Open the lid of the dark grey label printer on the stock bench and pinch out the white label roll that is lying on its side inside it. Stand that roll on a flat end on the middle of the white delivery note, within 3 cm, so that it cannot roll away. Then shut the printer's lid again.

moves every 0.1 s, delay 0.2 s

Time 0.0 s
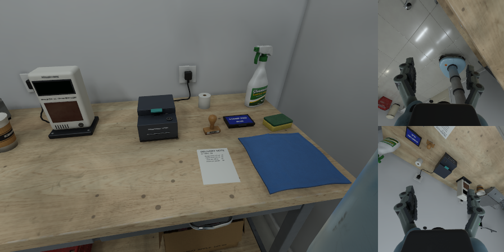C534 R505488358481588543432520430104e592456339 L351553262501600499559500581104e411521218

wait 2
R498499503500503502500
R496499507499506505500
R492499512498511509500
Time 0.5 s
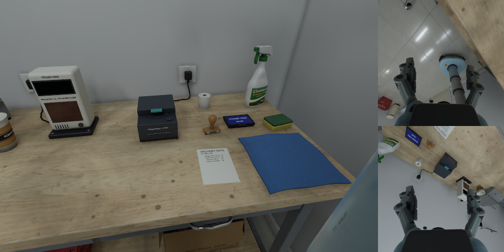C534 R505488358481588543431520430104e592456339 L351553262501600499559500581104e411521218

R489500517497515513500
R487500523497519516500
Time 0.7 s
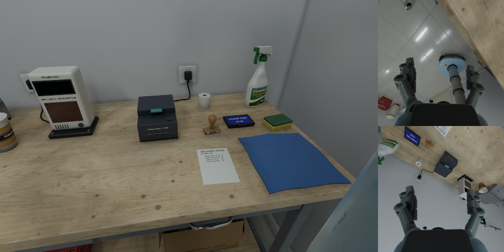C534 R504488360480588543427516434104e592456339 L351553262501600499559500581104e411521219

R485501527495523519500e489538514
R484504532494528522500e487537513
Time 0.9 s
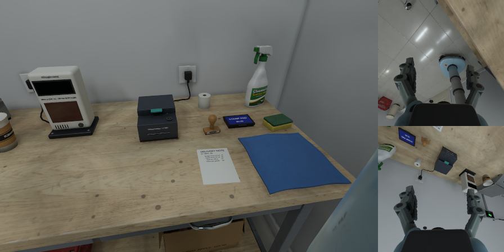C534 R501488364477587544419507442104e592459340 L351553262501600499559500581104e411521218

R483507536492532524500e485539512
R483511539490535526500e482542511
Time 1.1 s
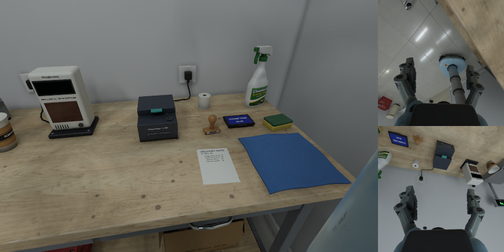C534 R498488370472585545410493457104e589466343 L351553262500600499559500581104e411521218

R484515541488538527500e479544509
R485522542486542528500
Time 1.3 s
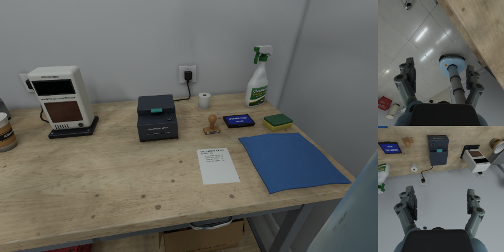C534 R495490377468582546406475479104e586474346 L351553262500600499559500581104e411521218

R486529542485544528500
R486537540483546528500
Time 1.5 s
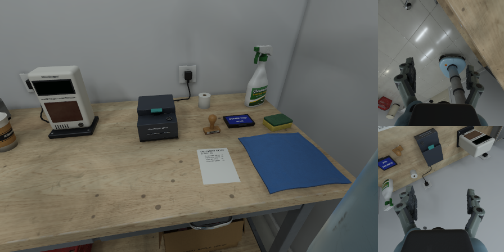C534 R492493386465580548411456508104e582483348 L351553262501600499559500581104e411521218

R487544537482547527500
R488550532481547525500
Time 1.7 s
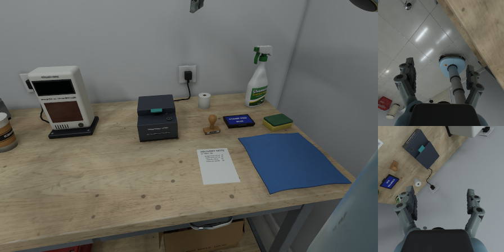C534 R489499395464579550428442539104e577493349 L351553262500600499559500581104e411521218

R489557527481547523500
R489562520482547521500
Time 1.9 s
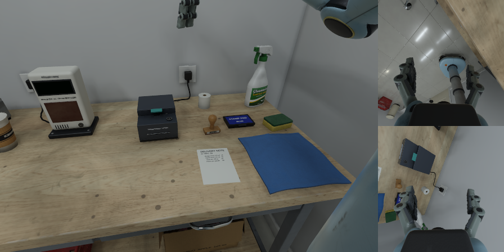C534 R486508402465579551458439566104e571503348 L351553262500600499559500581104e411521218

R488565512483546519500
R488566504484544516500
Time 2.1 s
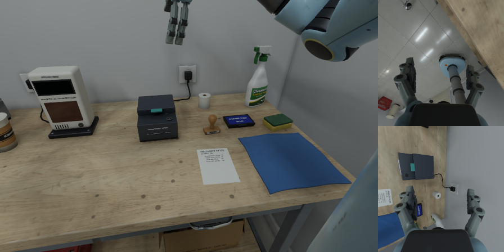C534 R484520408468581550492445583104e564513347 L351553262500600499559500581104e411521218

R488565497485542514500
R488563492486539511500
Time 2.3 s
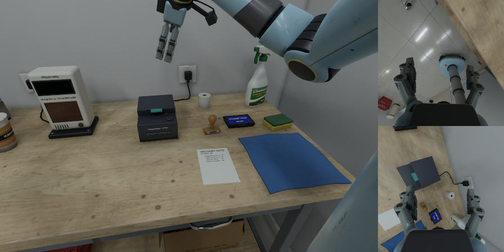C534 R481533410473583549525457587104e557521344 L351553262500600499559500581104e411521218

R488560487488536509500
R488554483490532507500
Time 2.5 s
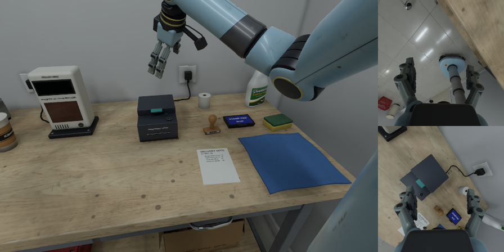C534 R479546410479586546553470579104e550529339 L351553262500600499559500581104e411521218

R489548481492528505500
R491540481493523504500
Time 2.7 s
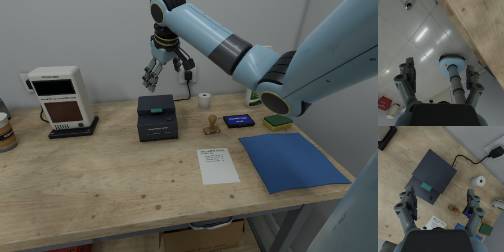C534 R476558408484589543573481566104e543535335 L351553262500600499559500581104e411521218

R492533482495519503500
R494525485496515502500
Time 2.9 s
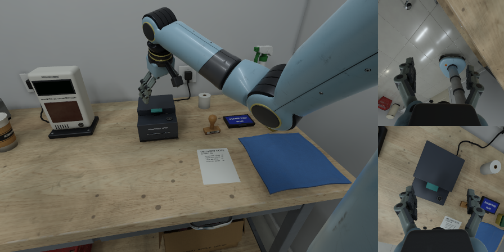C534 R473568404489591541584487552104e538539331 L351553262500600499559500581104e411521218

R495518489497510501500
R497510493498506500500
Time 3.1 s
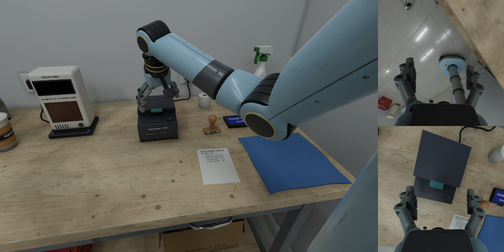C534 R472574401492592539591491541104e535542327 L351553262500600499559500581104e411521218

hold
hold
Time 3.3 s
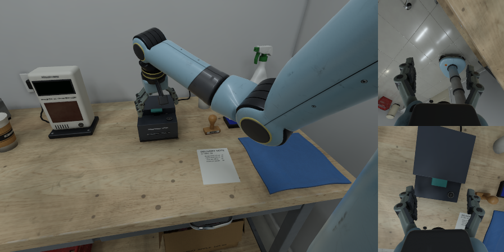C534 R471577399494593537593492535104e532543325 L351553262501600499559500581104e411521218

hold
hold
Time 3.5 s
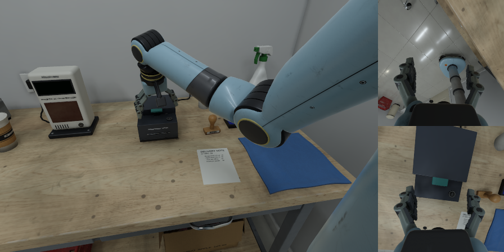C534 R471578399495593537594492534104e531543325 L351553262501600499559500581104e411521218

hold
hold
R501499499
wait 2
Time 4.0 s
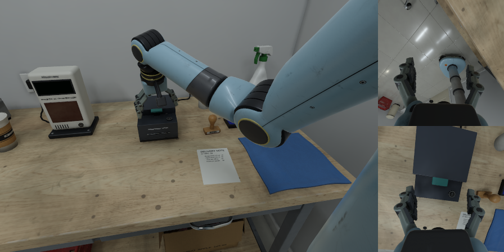C534 R471578399494593537594492534104e531543325 L351553262501600499559500581104e411521218

hold
R499499502500500500460
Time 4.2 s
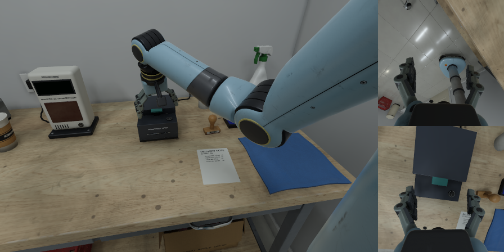C534 R471578399494593537594492534104e532543325 L351553262501600499559500581104e411521218

R498498503500500500460
R498497504500500500460
R498498503500500500460
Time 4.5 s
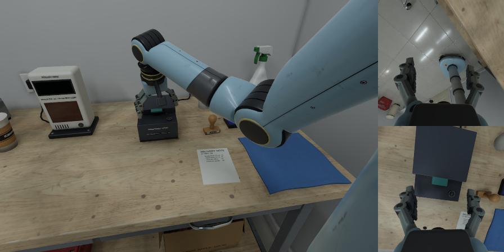C534 R471578399494593537594492534103e532543325 L351553262501600499559500581104e411521218

R499503502500500500468
R500508500
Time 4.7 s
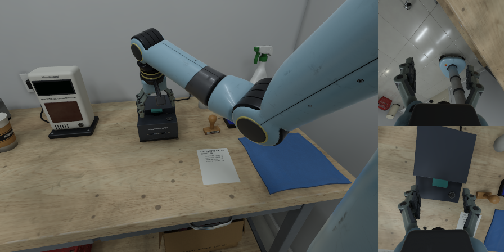C534 R470577400494593537594492534084e531543325 L351553262501600499559500581104e411521218

R501510499
R500509500
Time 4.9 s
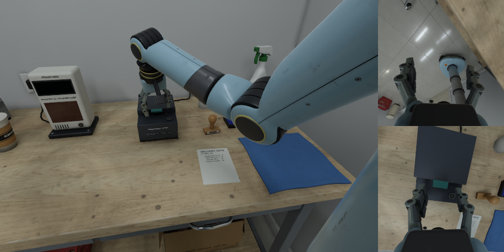C534 R470578400494593537594492534055e530542325 L351553262501600499559500581104e411521218

R500508500
R501506500
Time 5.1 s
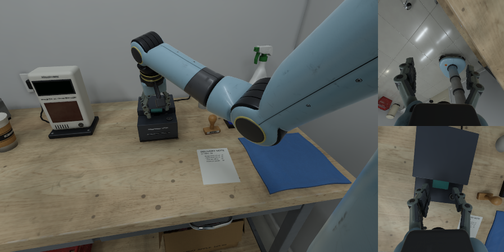C534 R470580400495593537594492534052e530543325 L351553262501600499559500581104e411521218

R501504501
R500504503
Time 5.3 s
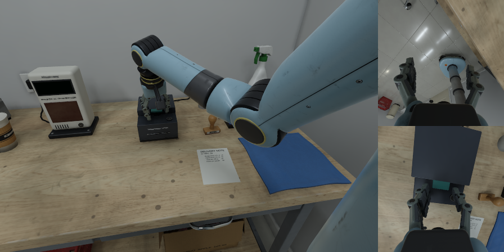C534 R470582400495593537594492534052e530543324 L351553262501600499559500581104e411521218

hold
hold
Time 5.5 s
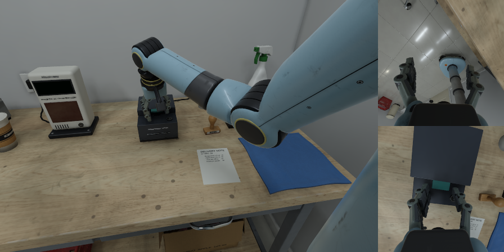C534 R470583400494593537594492534052e530543324 L351553262501600499559500581104e411521218

hold
R501500500500500500460
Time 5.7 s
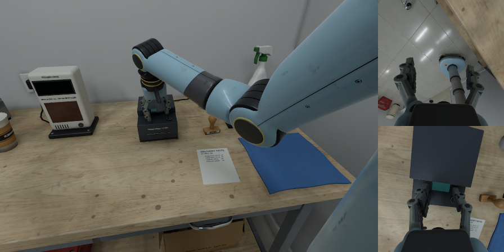C534 R470583401494593537594492534052e529543325 L351553262501600499559500581104e411521218

R501500500500500500460
R501500500501500500460
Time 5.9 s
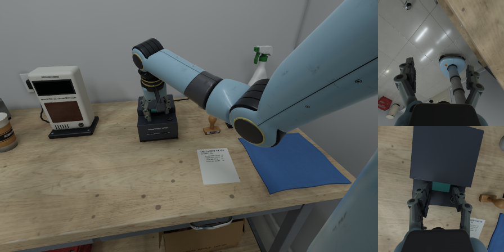C534 R470583401494593537594492534052e529543325 L351553262501600499559500581104e411521218

R500500500501500500460
L501499500
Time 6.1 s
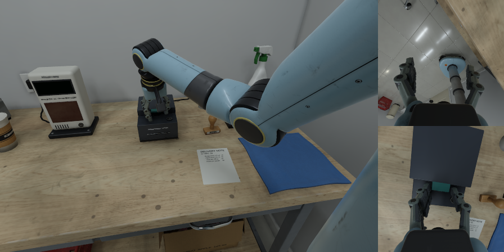C534 R470583401494593536594492534041e530543325 L351553262501600499559500581104e411521218

hold
R501499501504500500500
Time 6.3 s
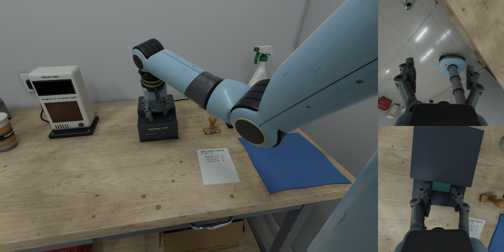C534 R470583401494593537594492534040e530543324 L351553262501600499559500581104e411521218

R501498501511500502500
R501497502518500503500
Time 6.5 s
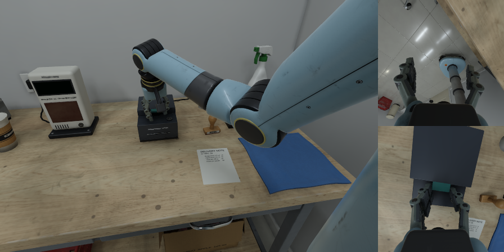C534 R470583401494593537594492534039e530543324 L351553262501600499559500581104e411521218

R501496503521499502500
R500495503522499502500
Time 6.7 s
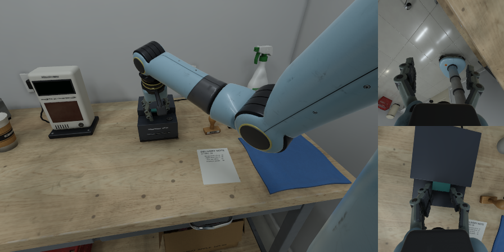C534 R470583401492589545594492533039e532545323 L351553262501600499559500581104e412521218

R500497503520499502500
R500496503516499502512
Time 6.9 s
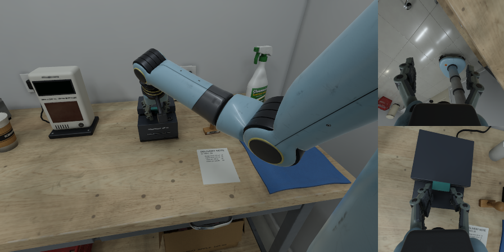C534 R470582402490581557594488532039e535548319 L351553262501600499559500581104e411521219

hold
hold
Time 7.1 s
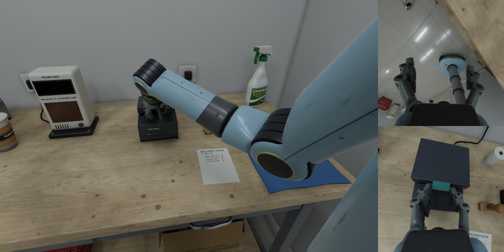C534 R470581402489572568594486530039e537551314 L351553262501600499559500581104e411521218

R500500500500500500500
R500500499
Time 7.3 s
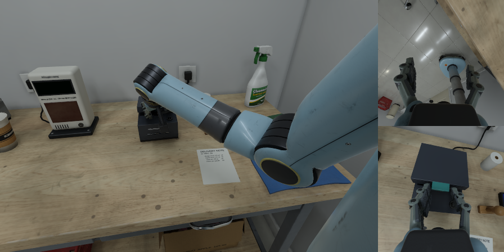C534 R470581403489569571594485530051e538552312 L351553262501600499559500581104e411521218

hold
R500497499501502503500
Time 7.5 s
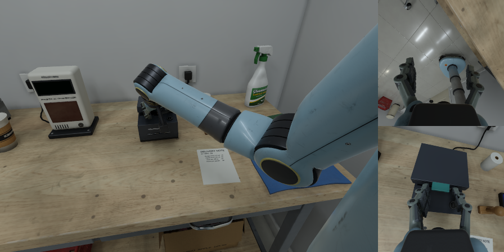C534 R470581403489569571594485530052e538552311 L351553262501600499559500581104e411521218

R500493499502507509500
R500491500503511513500
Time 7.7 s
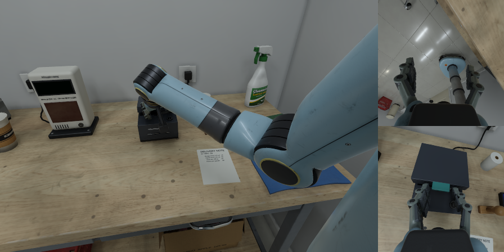C534 R470581402489569571594485529052e538552311 L351553262501600499559500581104e411521218

R500491501503513515500
R499492503503512515500
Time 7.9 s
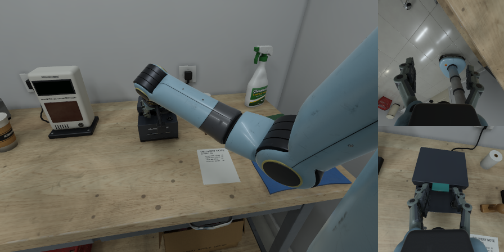C534 R470579402488567573597492524052e539553311 L351553262501600499559500581104e411521218

R499493504503512515500
R499496503503510512500
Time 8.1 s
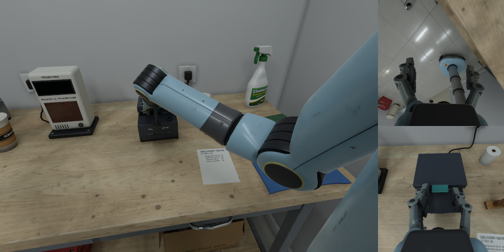C534 R469577403487564576599502515052e539553310 L351553262501600499559500581104e411521218

R500498502
R500499500
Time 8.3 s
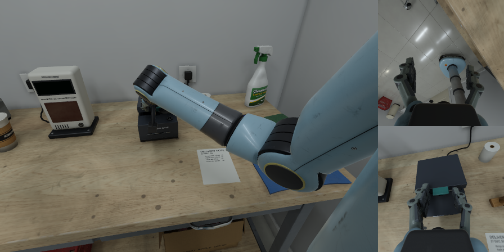C534 R469576404487561578599512507052e539553310 L351553262501600499559500581104e411521218

R501499500500500500500
hold
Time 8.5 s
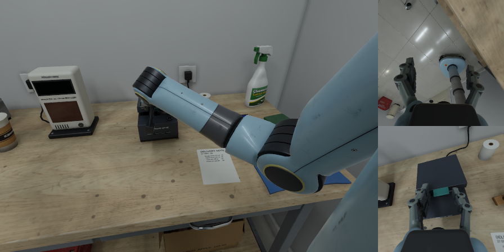C534 R469576404487560579599515504052e539553309 L351553262501600499559500581104e411521218

hold
R500501503
R499502505500500500486
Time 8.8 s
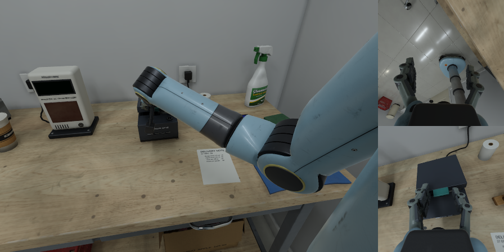C534 R469576404487560579599515504052e539553309 L351553262501600499559500581104e411521218

R499502504
hold
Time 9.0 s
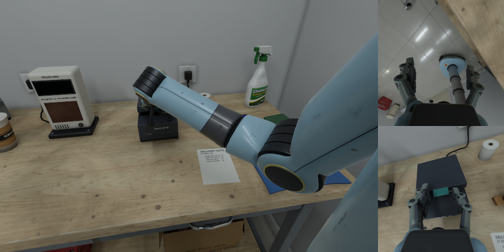C534 R469576404487560579599515504052e539553310 L351553262501600499559500581104e411521218

hold
R500497500499500500500
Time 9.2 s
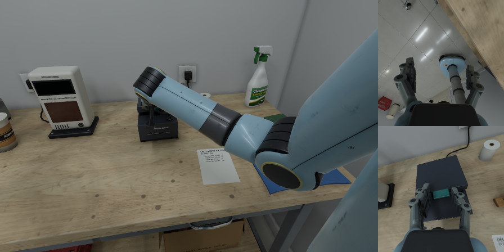C534 R469577405487560579599515504042e538553310 L351553262501600499559500581104e411521218

R499487504496500499500
R498475510492500499496
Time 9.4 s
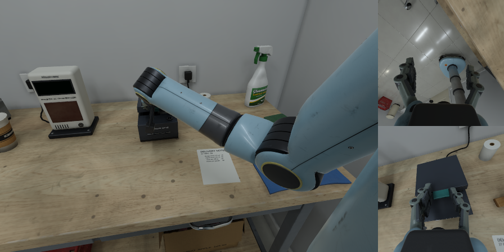C534 R469577405487560579599515504040e538553310 L351553262501600499559500581104e411521218

R497465518489500498500
R495462525488500498500
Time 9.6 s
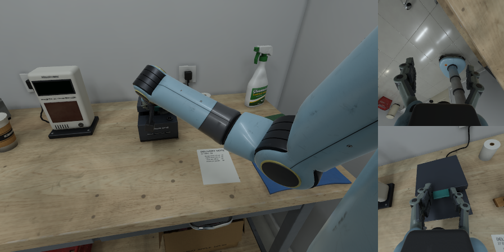C534 R469576406488562577599515504040e538552311 L351553262501600499559500581104e411521218

R494463533487501498500
R492467537488501499500
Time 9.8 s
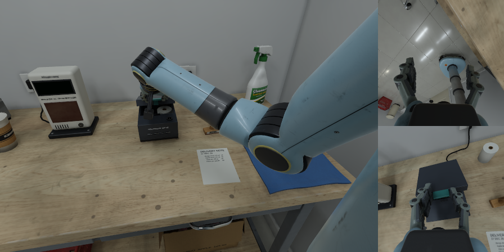C534 R468569409488568572599514503040e536549318 L351553262501600499559500581104e411521218

R492473541489500499500
R491479543490499499500
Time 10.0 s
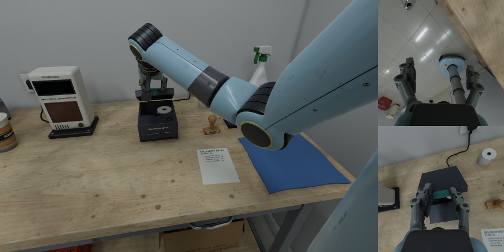C534 R467561415490574566599512501040e531542326 L351553262500600499559500581104e411521218

R490486545492499499500
R490491544494500499500
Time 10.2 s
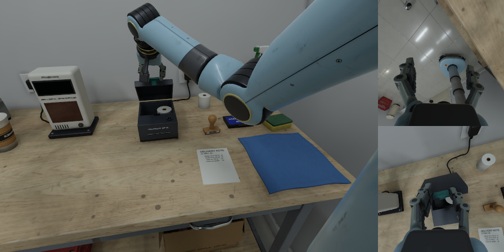C534 R466556423491580560599511500040e524534333 L351553262500600499559500581104e411521218

R492495535497500499500
R493497525499499500517
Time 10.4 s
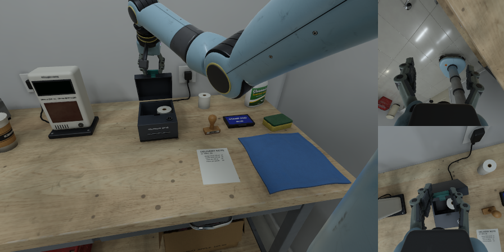C534 R465553433491584554599510500040e517524339 L351553262500600499559500581104e411521218

R496497513
hold
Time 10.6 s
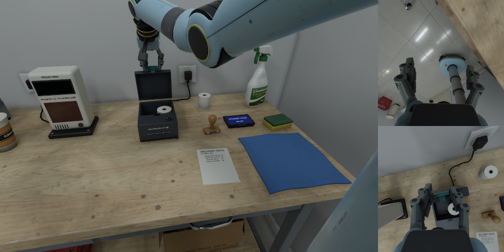C534 R464553440492586550600509499040e510512343 L351553262500600499559500581104e412521218

hold
hold
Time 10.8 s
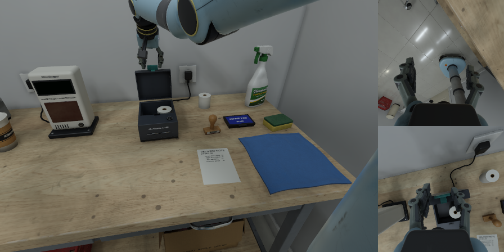C534 R463552444492586550599510499053e507505345 L351553262500600499559500581104e412521218

hold
hold
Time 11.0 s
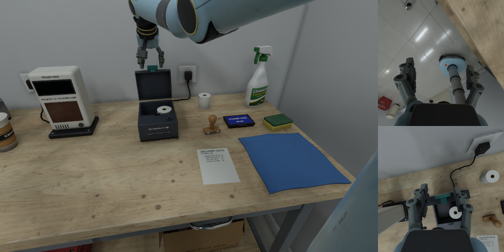C534 R463552444492586551599510499057e507505345 L351553262501600499559500581104e411521218

R502493493500500500488
R505488485499499499500
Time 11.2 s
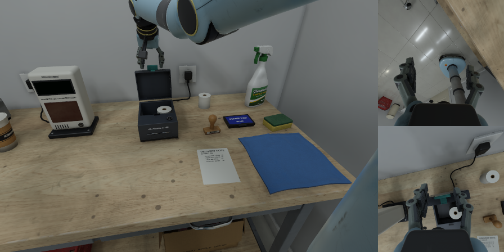C534 R463552444492586551599510500057e507505345 L351553262501600499559500581104e411521218

R509495472498497498500
R513508463497496497500
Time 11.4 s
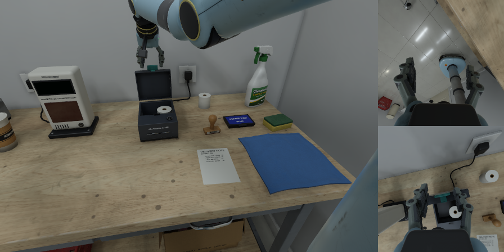C534 R463551442492586551600510500056e507507345 L351553262501600499559500581104e412521218

R514525462497495496500
R512536468497494496500
